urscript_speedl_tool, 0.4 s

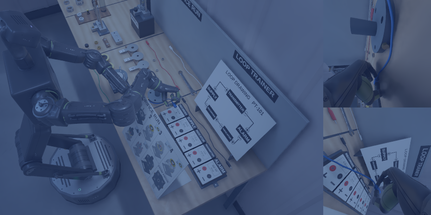R 62 1098 765, 31 72 -62, 90 -2 43, 3, tips 16 32 107, 19 56 108, 7 45 63, -10 43 56, -22 42 50. L -168 1294 1042, -41 72 57, -77 6 -64, 4, tips 15 -33 106, 18 -61 108, 6 -44 75, -10 -40 66, -21 -39 60. Base. Camera 1294, 0 82 57, 100 1 0

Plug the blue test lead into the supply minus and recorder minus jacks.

speedl(in_tool([0.000, 0.000, 0.000, 0.00, 0.00, 0.00]), a=5) # right
rq_move(255) # right
set_thumb([0.000, 0.000, 0.000]) # right
set_index([0.000, 0.000, 0.000]) # right
set_middle([0.000, 0.000, 0.000]) # right
set_ring([0.000, 0.000, 0.000]) # right
set_little([0.000, 0.000, 0.000]) # right
speedl(in_tool([0.000, 0.000, 0.000, 0.00, 0.00, 0.00]), a=5) # left
rq_move(255) # left
set_thumb([0.006, -0.032, -0.020]) # left
set_index([0.009, 0.039, -0.023]) # left
set_middle([0.000, 0.000, -0.007]) # left
set_ring([0.000, 0.000, -0.006]) # left
set_little([0.001, 0.000, -0.009]) # left
set_base([0.000, 0.000, 0.000])
